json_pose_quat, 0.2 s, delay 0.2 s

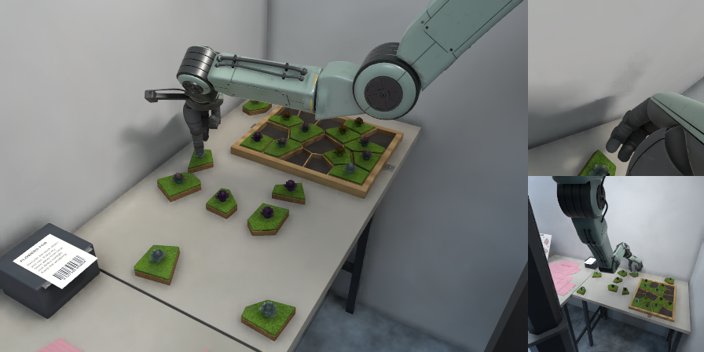R 595 364 64, 0 0 -100, 94 -34 0, 40, tips 19 27 149, 31 85 150, 9 85 150, -13 48 79. Base. Camera -337 622 671, 73 -33 -59, -40 -92 2
{"arm": {"position": [0.595, 0.364, 0.064], "rotation": [0.000, 0.820, 0.573, -0.001], "gripper": 0.040, "thumb": [0.019, 0.027, 0.149], "index": [0.031, 0.085, 0.150], "middle": [0.009, 0.085, 0.150], "ring": [-0.013, 0.048, 0.079]}, "base": [0.000, 0.000, 0.000]}

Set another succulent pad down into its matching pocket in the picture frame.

{"arm": {"position": [0.595, 0.363, 0.038], "rotation": [0.000, 0.820, 0.573, 0.000], "thumb": [0.019, 0.026, 0.149], "middle": [0.009, 0.085, 0.149], "ring": [-0.013, 0.049, 0.079]}}
